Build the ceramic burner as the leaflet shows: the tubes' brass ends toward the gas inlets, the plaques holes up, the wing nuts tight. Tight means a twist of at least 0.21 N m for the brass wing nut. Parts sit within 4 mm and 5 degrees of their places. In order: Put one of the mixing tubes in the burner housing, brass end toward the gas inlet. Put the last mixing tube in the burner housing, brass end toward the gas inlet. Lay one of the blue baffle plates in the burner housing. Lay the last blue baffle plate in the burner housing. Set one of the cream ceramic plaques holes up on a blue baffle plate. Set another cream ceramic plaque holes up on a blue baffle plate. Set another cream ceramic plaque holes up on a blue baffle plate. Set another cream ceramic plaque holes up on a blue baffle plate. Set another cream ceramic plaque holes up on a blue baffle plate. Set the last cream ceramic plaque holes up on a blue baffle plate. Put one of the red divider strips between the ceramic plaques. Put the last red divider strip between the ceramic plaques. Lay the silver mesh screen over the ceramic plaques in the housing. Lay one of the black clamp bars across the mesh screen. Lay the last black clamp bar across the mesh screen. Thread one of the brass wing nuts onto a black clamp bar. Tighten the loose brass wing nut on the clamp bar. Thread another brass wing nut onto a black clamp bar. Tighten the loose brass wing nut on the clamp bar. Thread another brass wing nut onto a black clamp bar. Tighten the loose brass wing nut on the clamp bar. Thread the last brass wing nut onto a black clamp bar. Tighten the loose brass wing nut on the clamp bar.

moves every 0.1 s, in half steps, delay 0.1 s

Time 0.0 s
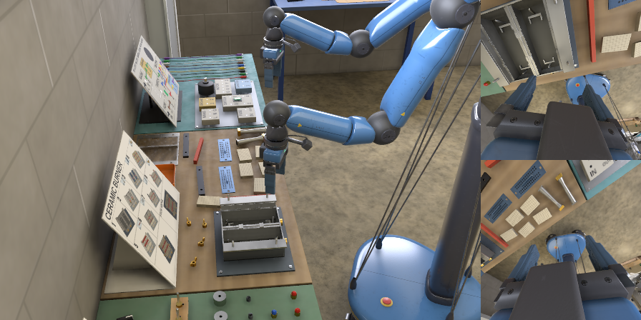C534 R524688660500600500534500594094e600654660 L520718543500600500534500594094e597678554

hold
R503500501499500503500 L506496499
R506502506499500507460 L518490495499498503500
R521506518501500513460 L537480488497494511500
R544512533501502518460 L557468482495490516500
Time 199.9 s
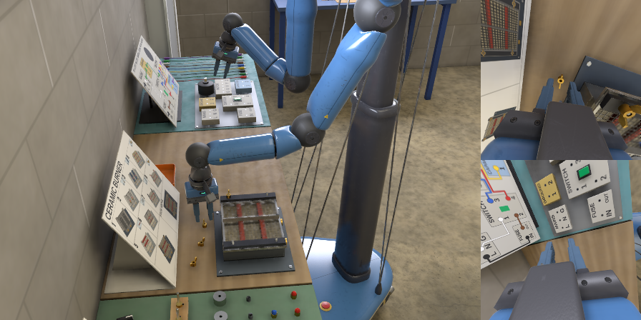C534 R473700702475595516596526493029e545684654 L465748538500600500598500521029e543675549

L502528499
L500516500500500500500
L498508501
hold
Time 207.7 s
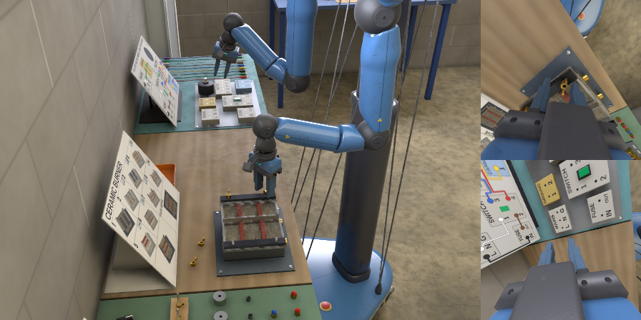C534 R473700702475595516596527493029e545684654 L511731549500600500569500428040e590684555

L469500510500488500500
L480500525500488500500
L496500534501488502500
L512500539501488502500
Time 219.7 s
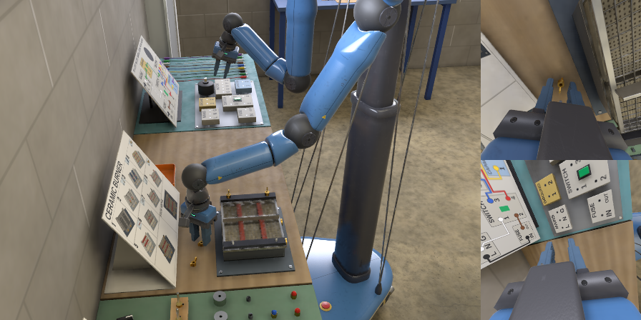C534 R473700702475595516596526493029e545684654 L464752517500600500585500447031e537672541

hold
hold
hold
L502476499
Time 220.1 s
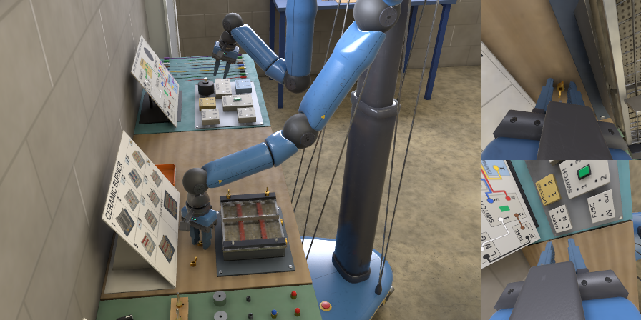C534 R473700702475595516596526493029e545684654 L464755517499600500585500447031e536671540

L502454499
L498456497502502499500
L497466495501504497500
L498480497
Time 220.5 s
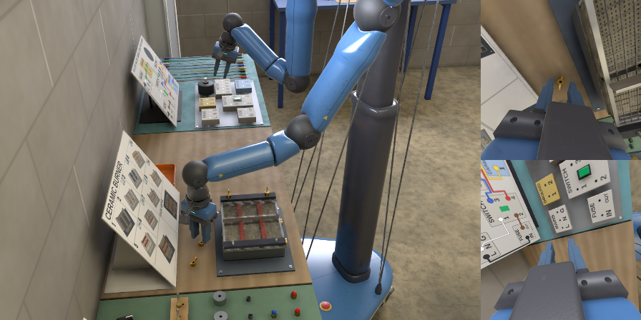C534 R473700702475595516596526493029e545684654 L464748517499600500585501447031e538672541

hold
hold
hold
hold
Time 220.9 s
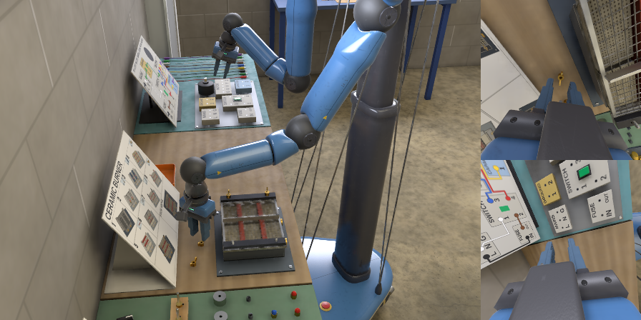C534 R473700702475595516596526493029e545684654 L463745516500600500584500446031e538672541

L501512502500498500500
L502524503
L502532503501498502500
L501536502
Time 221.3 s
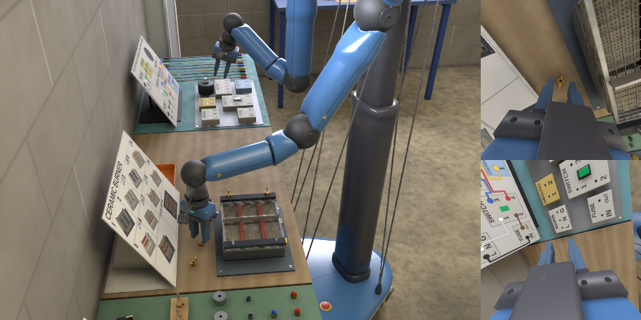C534 R473700702475595516596526493029e545684654 L464749517500600500585500447031e538672541

L500530500
L500518500
L500508500
hold
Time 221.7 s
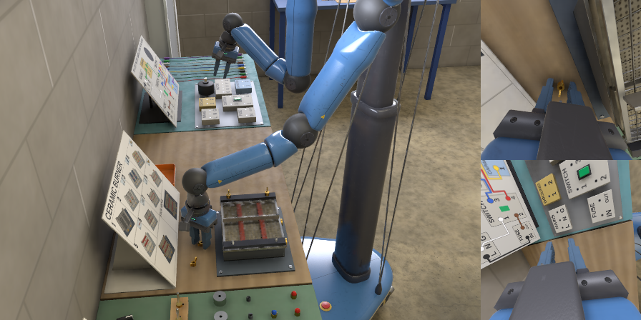C534 R473700702475595516596526493029e545684654 L464755517500600500585500447031e536671540

hold
hold
L500500500500500500470
hold
L500498500
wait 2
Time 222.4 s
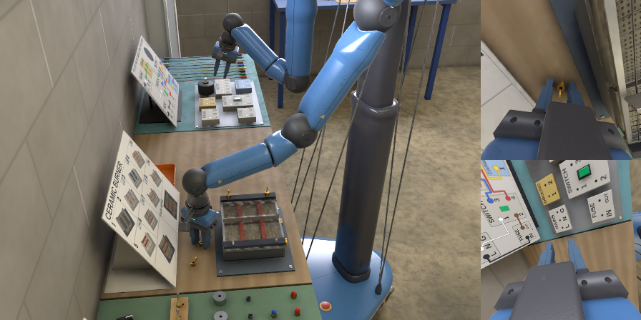C534 R473700702475595516596526493029e545684654 L463755517500600500585501447028e536671540

hold
hold
hold
L500492500
L500476500
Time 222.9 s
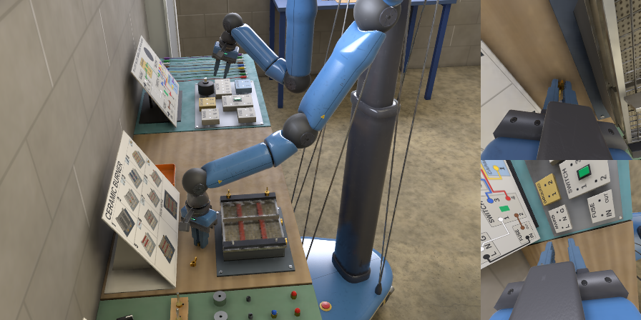C534 R473700702475595516596526493029e545684654 L463754517500600500585501447013e536671540

L506452499500488500500
L517428493499468498500
L531420485499450498500
L545424477502436499500
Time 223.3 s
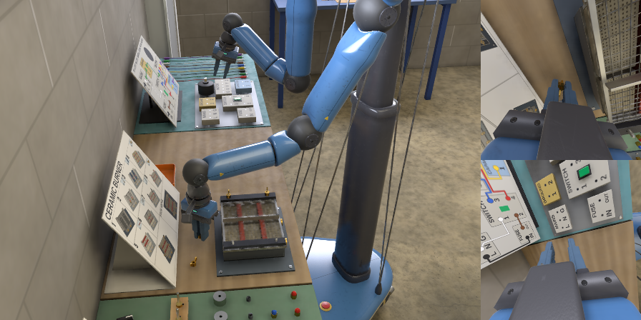C534 R473700702475595516596526493029e545684654 L465744516499600500590500457013e540673541

L559432470502426499500
L566440466501424497500
L572448465501424497500
L576454464501424497500
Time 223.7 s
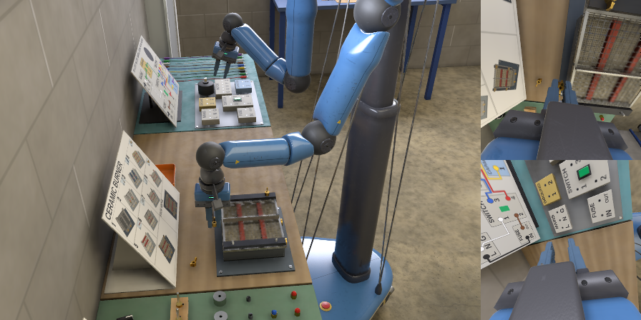C534 R473700702475595516596526493029e545684654 L477729510499600500600501509013e550678541

L582462466501424497500
L586470470499424498500
L589478475499424498500
L593490478502424499500
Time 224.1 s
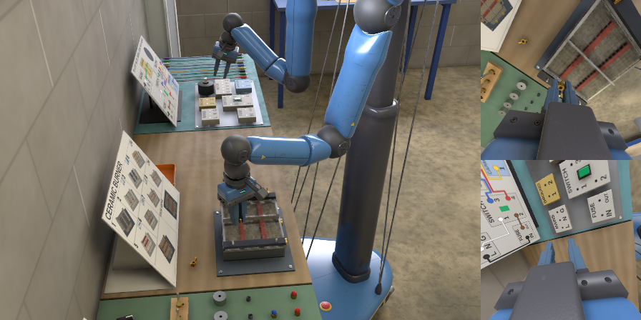C534 R473700702475595516596526493029e545684654 L494720503500600500578500562013e561681542

L590504480502426499500
L581516485499432498500
L560524489499448498500
L534526495499468498500
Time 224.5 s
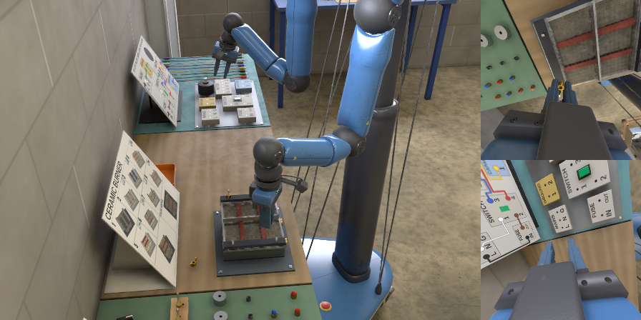C534 R473700702475595516596526493029e545684654 L514720499500600500534500594013e573684547

L512520498499484498500
L503510498500492500500
L502504499
hold
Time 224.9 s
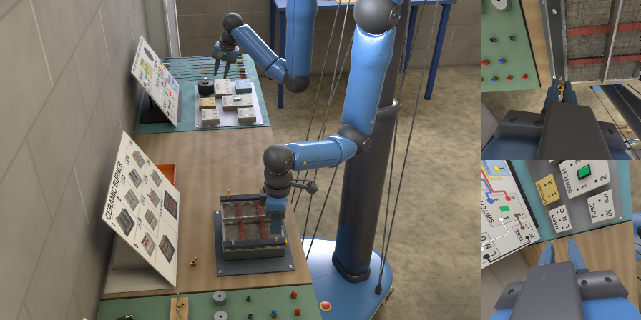C534 R473700702475595516596526493029e545684654 L518724498500600500517500598013e576684550

hold
hold
hold
hold
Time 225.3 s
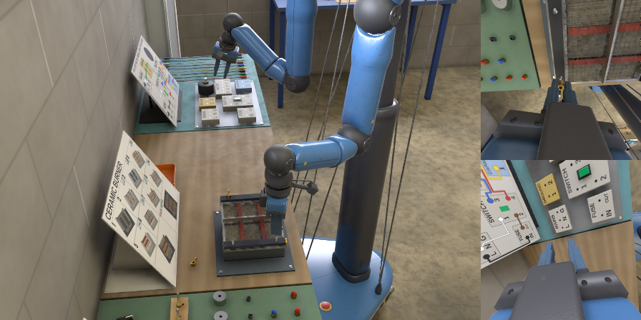C534 R473700702475595516596526493029e545684654 L518724498500600500517500599013e576684550

L500502500
L499504498
L499506498
L500506500
L501508502
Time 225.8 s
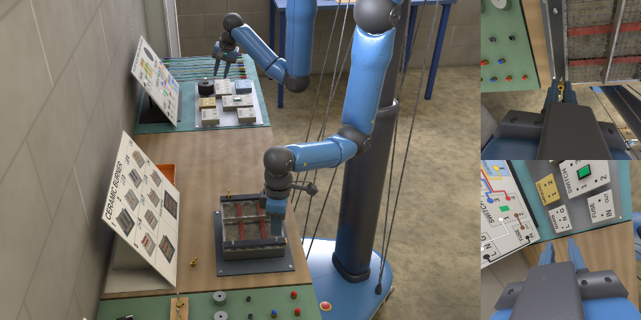C534 R473700702475595516596526493029e545684654 L518725497500600500517500598013e576684550

L500510500
L500510500
L502508499
L502508499
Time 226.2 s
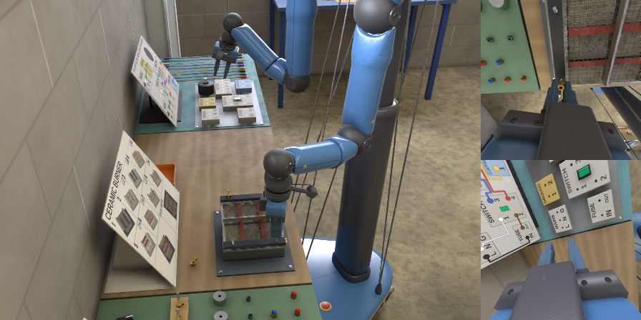C534 R473700702475595516596526493029e545684654 L518728498500600500517500598013e577684550

L500510500
L501510502
L501508502
L500508500
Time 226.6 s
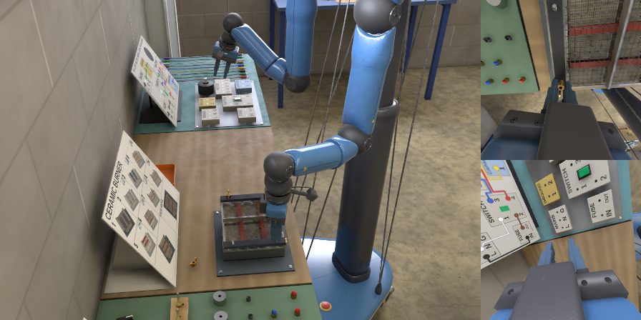C534 R473700702475595516596526493029e545684654 L518730498500600500517500598013e577684550

L500510500
L500508500
L500504500
L500504500
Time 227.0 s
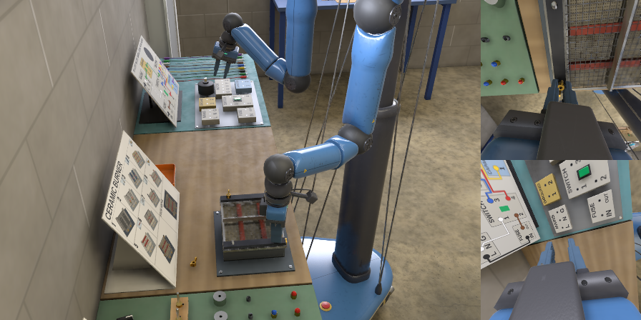C534 R473700702475595516596526493029e545684654 L518731498500600500517500598013e577684551

hold
hold
L500504500500524500500
L500504500500550500500
L500504500500572500500
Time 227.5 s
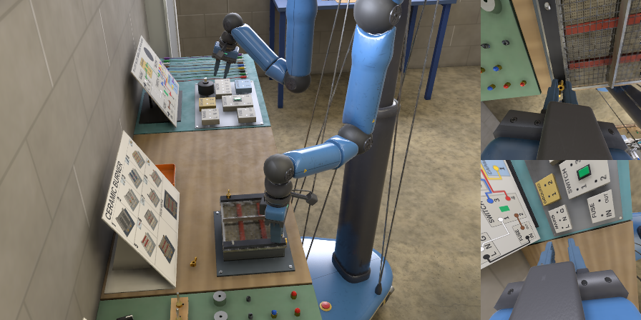C534 R473700702475595516596526493029e545684654 L518732497500600500530500595013e577684550

L500504500500590500500
L500504500500600500500
L500504500500602500500
L500504500500600500500
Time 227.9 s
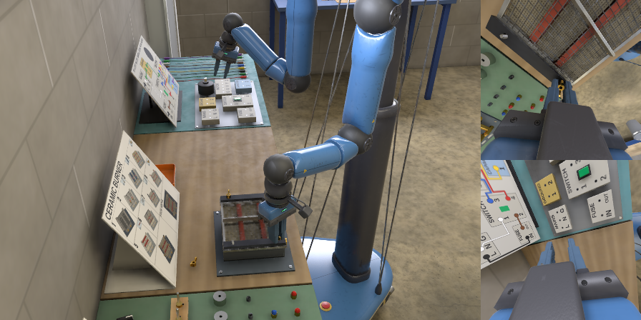C534 R473700702475595516596526493029e545684654 L518732497500600500584500555013e577684550

L500504500500596500500
L501504502500582500500
L501504502500562500527
L501504502500538500500
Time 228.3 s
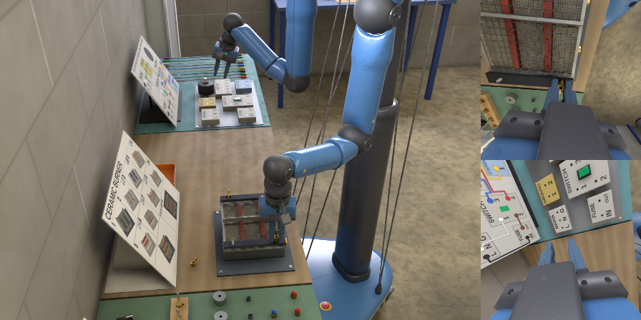C534 R473700702475595516596526493029e545684654 L518732497500600500600500492013e577684550

L501504502500518500500
hold
hold
hold
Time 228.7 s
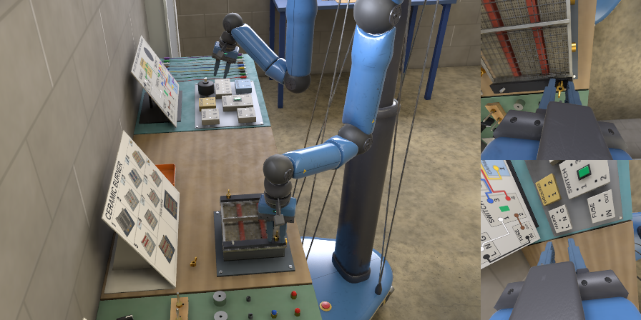C534 R473700702475595516596526493029e545684654 L518732498500600500598500480030e577684550

hold
hold
hold
L498496505
L496494509
